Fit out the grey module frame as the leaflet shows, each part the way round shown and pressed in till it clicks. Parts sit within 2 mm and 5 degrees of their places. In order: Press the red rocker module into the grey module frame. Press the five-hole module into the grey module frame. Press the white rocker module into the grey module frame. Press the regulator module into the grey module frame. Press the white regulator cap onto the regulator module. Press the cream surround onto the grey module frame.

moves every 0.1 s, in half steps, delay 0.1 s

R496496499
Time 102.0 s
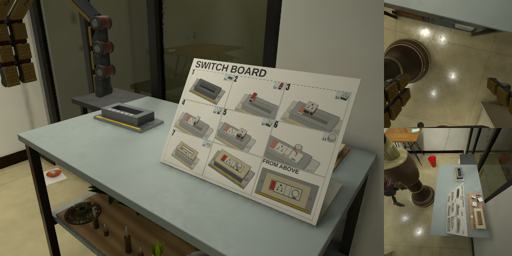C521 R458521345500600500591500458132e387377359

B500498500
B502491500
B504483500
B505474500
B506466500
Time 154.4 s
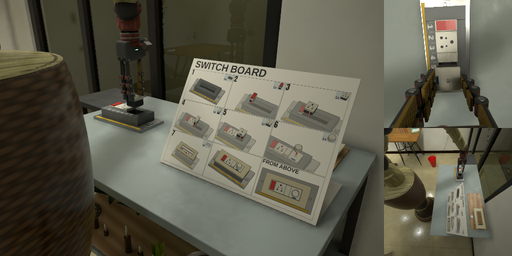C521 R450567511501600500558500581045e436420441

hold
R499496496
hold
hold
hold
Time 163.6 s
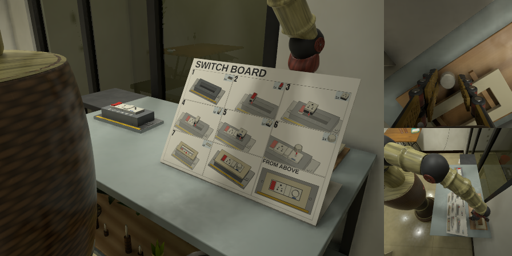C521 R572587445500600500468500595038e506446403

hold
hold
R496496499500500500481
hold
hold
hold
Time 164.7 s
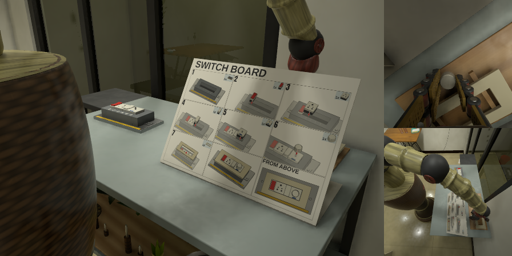C521 R572587445500600500468500595028e506447404

hold
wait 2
R499486497
R496474499
R492448504
R485428512500504500500
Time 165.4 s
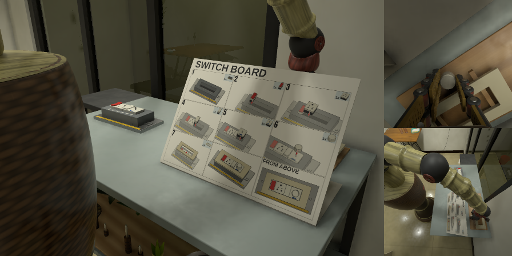C521 R572585445500600500468500595028e506445403

R474414527500508500500
R458420543499512502500
R439442561499516502500
R423466575500520500500
R411486581500524500500
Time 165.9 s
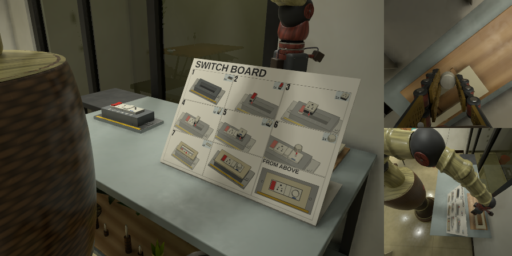C521 R563567454500600500476500597028e498430407

R404492583500526500500
R396496581500526500500
R392496575501526503500
R391496572501526503500
R389494570502526501500
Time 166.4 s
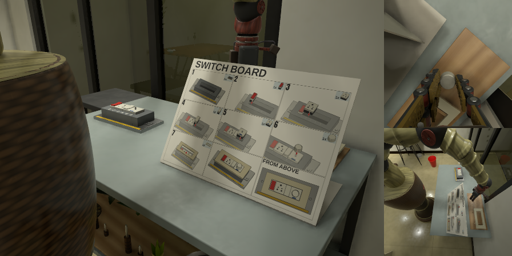C521 R537566475500600500499500600028e484425419

R384496566500526500500
R381494563500526500500
R377496557501526503500
R374498552502526501500
R373496550502526501500
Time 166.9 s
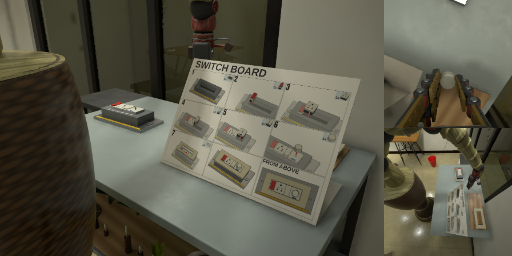C521 R507566493500600500523500597028e467422430

R370496546499526502500
R369496544499526502500
R368496539501526503500
R375498531502524501500
R387498522502522501500
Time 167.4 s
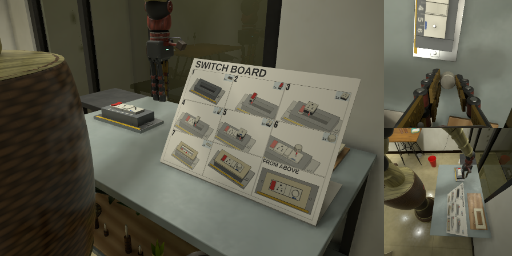C521 R472566506501600500546500589028e448420437

R412500516501516503500
R437502512501512503500
R466504505
R485504501499504502500
R496502499
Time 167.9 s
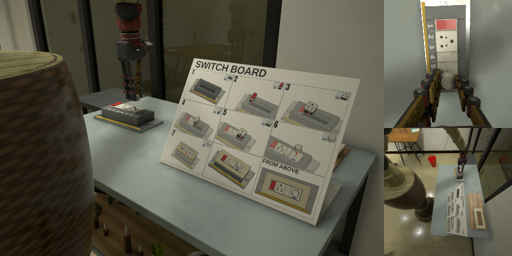C521 R450567511501600500558499582028e436420441

hold
hold
hold
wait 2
R504496495
R506496496
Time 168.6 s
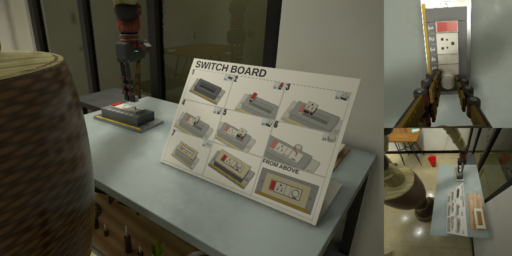C521 R449568511500600500559500581028e436421441

hold
hold
hold
R501504498
R501512498
R501518498
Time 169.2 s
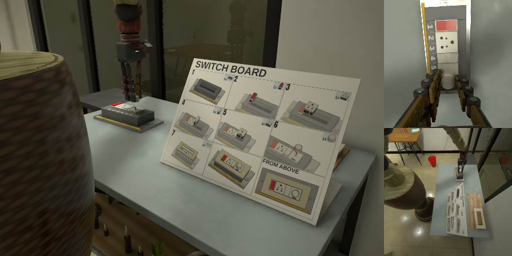C521 R450568511500600500559500581028e436421441

R501518498
R501516498
R501512498503498499500
R501510498
R499510496
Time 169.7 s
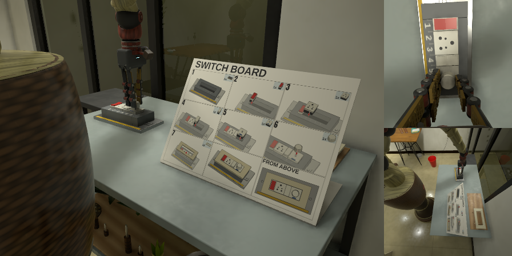C521 R450574511500600500558500581028e436425443

R501512496
R501514496
R502516494
R500520494
hold
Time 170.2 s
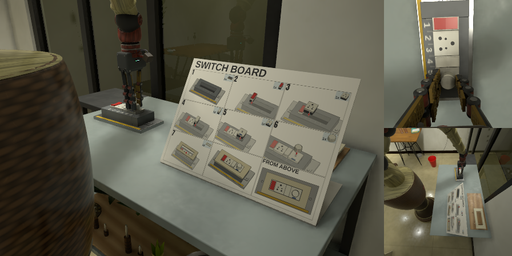C521 R450576511500600501558499582028e436427443

R502516494
R502506494
R501494496
R501490496
hold
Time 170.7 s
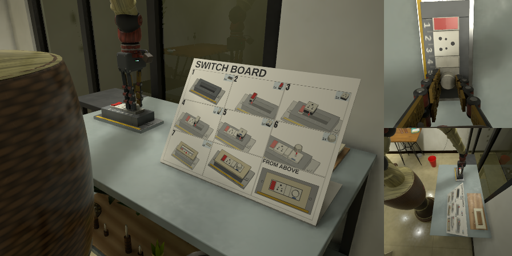C521 R450576511500600500558500582028e436427443

hold
R500494494
hold
hold
hold
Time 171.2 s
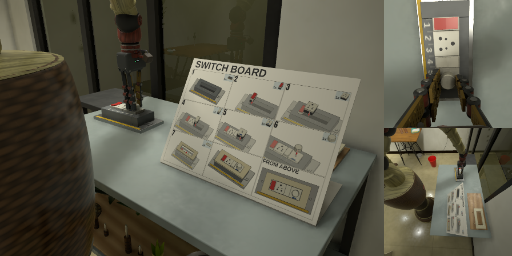C521 R450576511500600501558499582028e436426443

R500494494500500500512
hold
hold
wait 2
R501498498
R502494501
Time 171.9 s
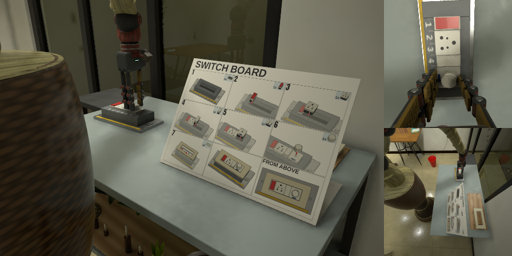C521 R450575510500600501558499582040e436426443

R504480499
R511468498499500502540
R523464493499502502540
R541470485500502500540
R567482478500500500540
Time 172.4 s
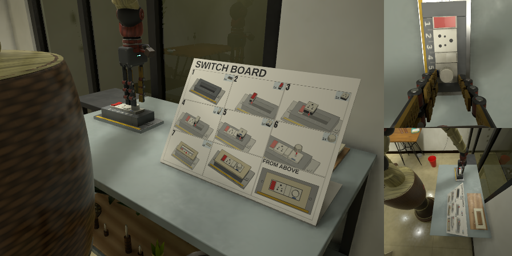C521 R452571510500600500558500581040e437423441

R592492472500500500540
R615496467500502500540
R626498461500502500540
R631498456500502500540
R630496454499502497534
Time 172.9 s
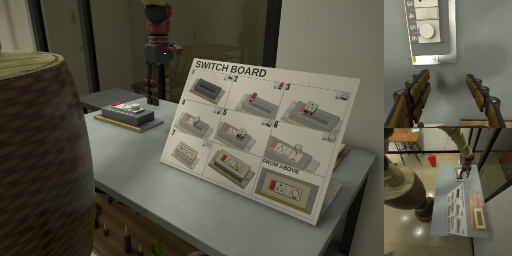C521 R477569503499600501559500581072e452422437

R630496454499502497500
R628496453501502498500
R627498450
R628498449501502498500
R626498448
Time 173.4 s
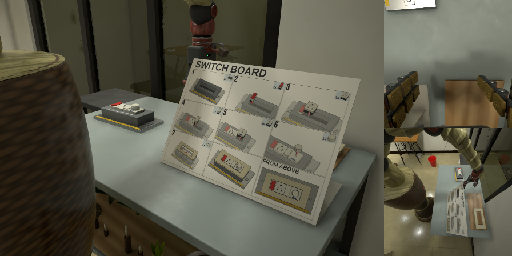C521 R512569492499600501560500580106e471425429

R624496447499502497500
R622496447499504497500
R620496446
R619498443501502498500
R617500443501502498500
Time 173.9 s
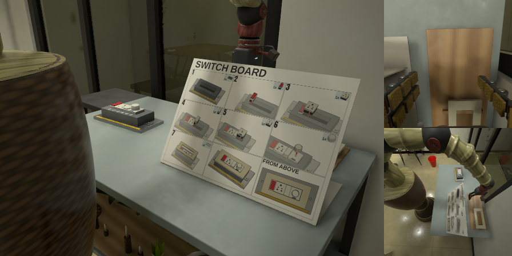C521 R546569478499600500562500578106e489432420

R615504442
R608514444501502498500
R598532447
R581548454499502497500
R558554465
